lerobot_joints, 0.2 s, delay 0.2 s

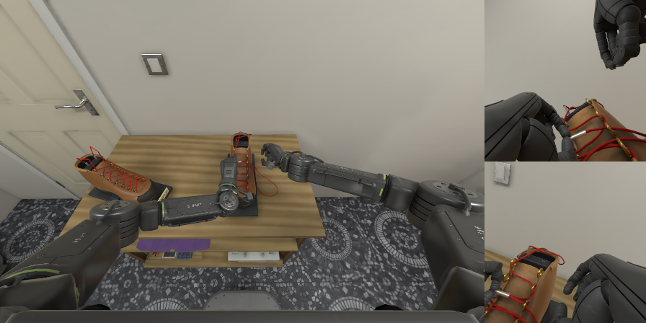R joints 59 43 -87 99 6 -34 104, 589 -76 192, 26 49 -83, 96 -2 29, 6, tips 15 26 91, 15 53 92, 5 36 62, -8 33 55, -18 33 50. L joints 46 21 -93 83 -51 -70 118, 595 27 160, 81 -9 -57, -58 -3 -82, 0, tips 14 -32 91, 16 -44 92, 6 -37 56, -9 -35 50, -18 -34 46. Torso joints 853. Base. Head 0 50. Camera 131 -1 719, 64 0 -77, 0 -100 0
{"right_j1.pos": 59.3, "right_j2.pos": 42.6, "right_j3.pos": -87.3, "right_j4.pos": 98.9, "right_j5.pos": 6.3, "right_j6.pos": -34.2, "right_j7.pos": 104.1, "right_grip.pos": 7, "right_thumb_x.pos": 14.8, "right_thumb_y.pos": 26.4, "right_thumb_z.pos": 90.5, "right_index_x.pos": 15.0, "right_index_y.pos": 53.0, "right_index_z.pos": 92.0, "right_middle_x.pos": 5.0, "right_middle_y.pos": 36.3, "right_middle_z.pos": 62.3, "right_ring_x.pos": -8.0, "right_ring_y.pos": 33.5, "right_ring_z.pos": 55.4, "right_little_x.pos": -18.0, "right_little_y.pos": 33.0, "right_little_z.pos": 50.2, "left_j1.pos": 46.4, "left_j2.pos": 21.3, "left_j3.pos": -92.8, "left_j4.pos": 82.6, "left_j5.pos": -51.0, "left_j6.pos": -69.5, "left_j7.pos": 118.2, "left_grip.pos": 0, "left_thumb_x.pos": 14.5, "left_thumb_y.pos": -32.1, "left_thumb_z.pos": 90.7, "left_index_x.pos": 16.0, "left_index_y.pos": -43.8, "left_index_z.pos": 92.3, "left_middle_x.pos": 5.8, "left_middle_y.pos": -36.8, "left_middle_z.pos": 56.3, "left_ring_x.pos": -8.8, "left_ring_y.pos": -34.9, "left_ring_z.pos": 50.2, "left_little_x.pos": -18.4, "left_little_y.pos": -33.5, "left_little_z.pos": 45.7, "t1.pos": 853.0, "forward.pos": 0.0, "left.pos": 0.0, "turn_left.pos": 0.0, "pan.pos": 0.1, "tilt.pos": 50.1}

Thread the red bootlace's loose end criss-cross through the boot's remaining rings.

{"right_j1.pos": 74.2, "right_j2.pos": 45.2, "right_j3.pos": -94.6, "right_j4.pos": 104.3, "right_j5.pos": 30.4, "right_j6.pos": -40.2, "right_j7.pos": 93.5, "right_grip.pos": 7, "right_thumb_x.pos": 14.8, "right_thumb_y.pos": 26.5, "right_thumb_z.pos": 90.5, "right_index_x.pos": 15.0, "right_index_y.pos": 52.8, "right_index_z.pos": 91.8, "right_middle_x.pos": 4.9, "right_middle_y.pos": 36.4, "right_middle_z.pos": 62.5, "right_ring_x.pos": -8.0, "right_ring_y.pos": 33.4, "right_ring_z.pos": 55.4, "right_little_x.pos": -17.9, "right_little_y.pos": 33.1, "right_little_z.pos": 50.2, "left_j1.pos": 42.5, "left_j2.pos": 22.4, "left_j3.pos": -84.6, "left_j4.pos": 90.2, "left_j5.pos": -47.1, "left_j6.pos": -74.3, "left_j7.pos": 95.0, "left_grip.pos": 0, "left_thumb_x.pos": 14.7, "left_thumb_y.pos": -35.6, "left_thumb_z.pos": 88.8, "left_index_x.pos": 16.6, "left_index_y.pos": -39.4, "left_index_z.pos": 89.6, "left_middle_x.pos": 5.8, "left_middle_y.pos": -36.8, "left_middle_z.pos": 55.9, "left_ring_x.pos": -8.9, "left_ring_y.pos": -35.0, "left_ring_z.pos": 49.9, "left_little_x.pos": -17.7, "left_little_y.pos": -34.0, "left_little_z.pos": 45.5, "t1.pos": 853.1, "forward.pos": 0.0, "left.pos": -0.1, "turn_left.pos": 0.0, "pan.pos": 0.0, "tilt.pos": 50.0}
